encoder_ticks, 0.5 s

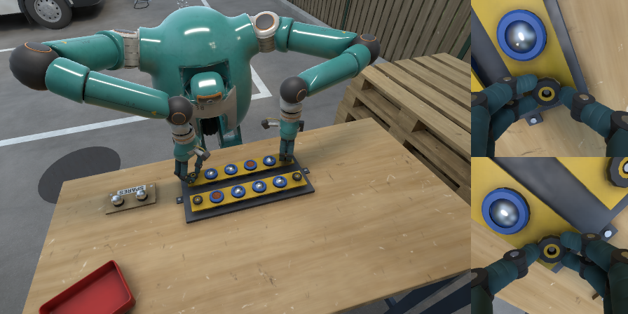R joints 111 53 -104 121 94 -63 134, 367 -104 906, 0 -1 -100, 68 -74 1, 19, tips 0 -18 144, 12 18 146, -12 18 146. L joints 73 69 -64 127 -96 87 -132, 364 206 905, 0 0 -100, -90 43 0, 19, tips 0 17 144, 12 -19 146, -12 -18 146. Torso joints 474. Base. Camera 923 -73 1493, -70 14 -70, 24 97 -5
3308,2648,866,3424,3123,1336,3575,19,0,-18,144,12,18,146,-12,18,146,2876,2834,1323,3488,956,3037,542,19,0,17,144,12,-19,146,-12,-18,146,474,0,0,2048

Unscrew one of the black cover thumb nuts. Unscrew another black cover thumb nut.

3285,2657,891,3426,3114,1316,2830,4,0,5,132,12,-1,139,-12,-3,138,2851,2820,1355,3485,949,3057,1285,4,0,-9,130,12,4,135,-12,5,136,474,0,0,2048
